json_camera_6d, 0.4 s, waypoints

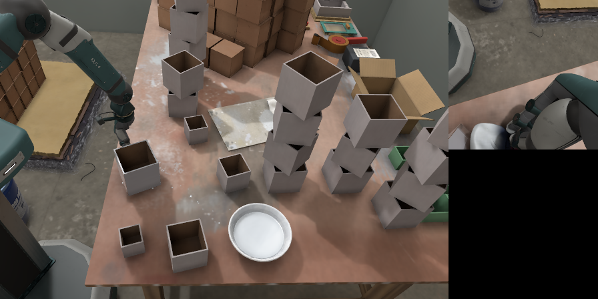R -333 8 1171, 26 93 27, -49 -12 86, 0, tips 12 37 124, 23 45 124, 5 49 126. Base. Camera 1709, 8 -67 -74
{"arm": {"position": [-0.333, 0.008, 1.171], "rotation": [-0.832, 0.360, -0.422, -0.488, -0.116, 0.865], "gripper": 0.000, "thumb": [0.012, 0.037, 0.124], "index": [0.023, 0.045, 0.124], "middle": [0.005, 0.049, 0.126]}, "base": [0.000, 0.000, 0.000]}

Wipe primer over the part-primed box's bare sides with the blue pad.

{"arm": {"position": [-0.355, 0.010, 1.166], "rotation": [-0.831, 0.366, -0.418, -0.487, -0.118, 0.865], "gripper": 0.000, "thumb": [0.017, 0.053, 0.118], "index": [0.020, 0.038, 0.121], "middle": [0.004, 0.042, 0.122]}, "base": [0.000, 0.000, 0.000]}
